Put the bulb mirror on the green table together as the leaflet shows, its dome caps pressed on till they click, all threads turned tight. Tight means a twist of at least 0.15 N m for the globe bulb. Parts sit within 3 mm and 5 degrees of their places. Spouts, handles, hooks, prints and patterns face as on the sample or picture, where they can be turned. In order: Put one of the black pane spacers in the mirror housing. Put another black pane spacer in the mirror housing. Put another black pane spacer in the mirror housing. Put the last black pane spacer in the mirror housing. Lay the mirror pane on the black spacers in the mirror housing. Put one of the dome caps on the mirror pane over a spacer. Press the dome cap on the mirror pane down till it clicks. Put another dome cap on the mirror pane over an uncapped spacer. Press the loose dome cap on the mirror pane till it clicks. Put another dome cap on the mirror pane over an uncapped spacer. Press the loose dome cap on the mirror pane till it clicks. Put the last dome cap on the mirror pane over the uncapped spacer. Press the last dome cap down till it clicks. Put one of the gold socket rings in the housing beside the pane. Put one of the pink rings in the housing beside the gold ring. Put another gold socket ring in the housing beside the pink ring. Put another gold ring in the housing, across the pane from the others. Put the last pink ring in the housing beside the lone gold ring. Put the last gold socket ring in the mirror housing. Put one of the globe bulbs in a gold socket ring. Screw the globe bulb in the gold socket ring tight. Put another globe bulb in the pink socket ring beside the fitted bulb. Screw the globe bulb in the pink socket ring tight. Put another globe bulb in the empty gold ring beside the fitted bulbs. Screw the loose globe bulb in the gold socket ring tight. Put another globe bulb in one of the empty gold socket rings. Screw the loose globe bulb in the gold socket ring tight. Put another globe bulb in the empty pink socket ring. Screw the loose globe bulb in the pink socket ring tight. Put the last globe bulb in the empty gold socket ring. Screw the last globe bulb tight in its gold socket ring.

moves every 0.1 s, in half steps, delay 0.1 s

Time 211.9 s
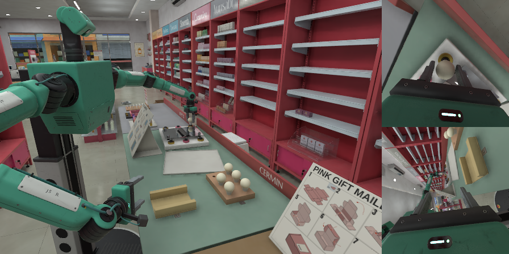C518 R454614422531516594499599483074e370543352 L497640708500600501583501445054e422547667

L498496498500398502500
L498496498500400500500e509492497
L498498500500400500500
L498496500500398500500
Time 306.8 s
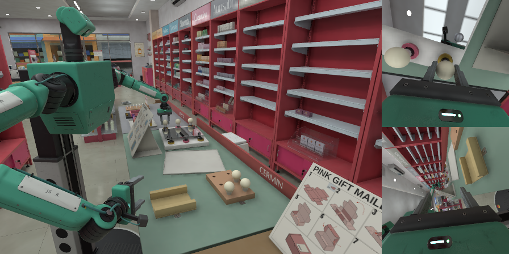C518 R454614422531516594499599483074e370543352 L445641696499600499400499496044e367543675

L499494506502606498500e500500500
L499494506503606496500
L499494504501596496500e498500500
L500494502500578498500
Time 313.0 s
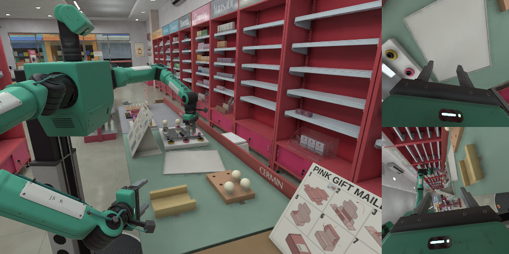C518 R462614410527516595499599483074e381543336 L499621570501600500453500412061e447532639

B521444520
B520445519
B518450518
B516457516
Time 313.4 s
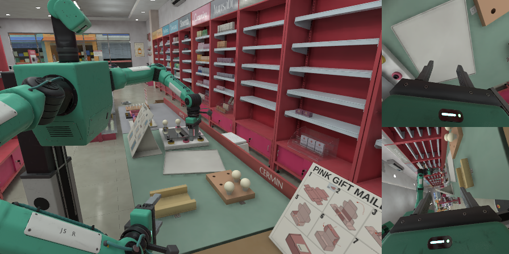C518 R475615391522516596500599483074e398543313 L503621553500600500459500409061e446532620

B512467512
B507480506
hold
hold
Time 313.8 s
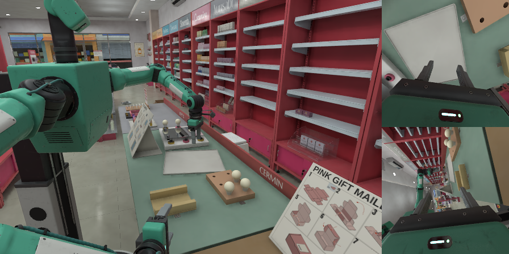C518 R480615383519516597501599484074e405543304 L505621546500600500461500408061e446532612

hold
hold
hold
hold
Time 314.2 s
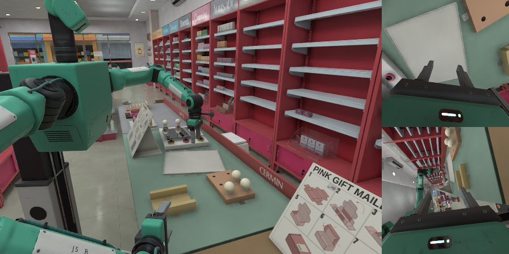C518 R480614384519516597501599483074e405543305 L504621547501600500461500408061e446532612

hold
hold
hold
hold
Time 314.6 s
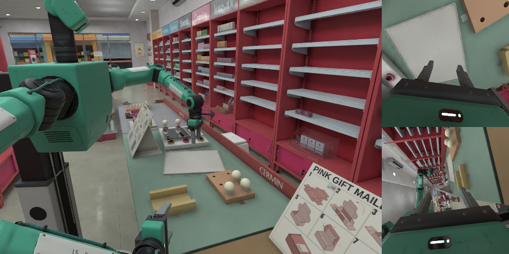C518 R480614384519516597501599483074e405543305 L504621547501600500461500408061e446532612

L511500485
L527502466
L545506447
L558508434
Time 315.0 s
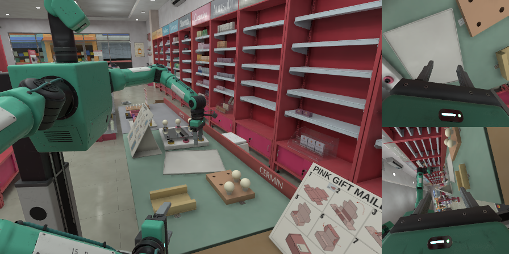C518 R480614384519516597501599483074e405543305 L510621540500600500461500408061e453533606

L565510424e579504426
L568508420
L568508420
L568508420498498499500
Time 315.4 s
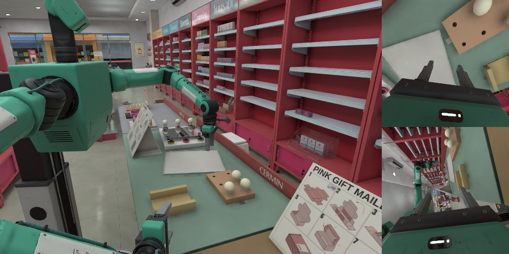C518 R480615384519516597501599483074e405543305 L525624523500600500461500408061e469535590

L568508420
L568508420
L568514422e552520399
L566516426501500498500
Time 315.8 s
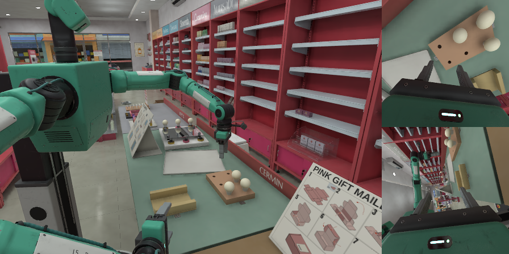C518 R480614384519516597501599483074e405542305 L541627506500600500461500408061e481540570

L554524439
L541532454
L525538474500500500500
L509536490
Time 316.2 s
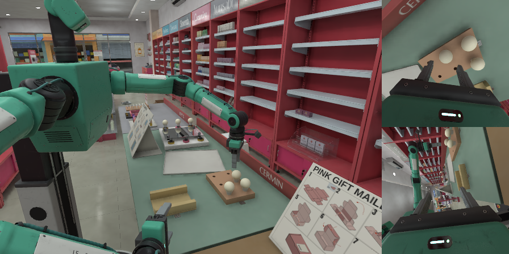C518 R480615384519516597501599483074e405542305 L551633495499600500462500408061e486546554

L501522498
L499506502
hold
hold
L496512505
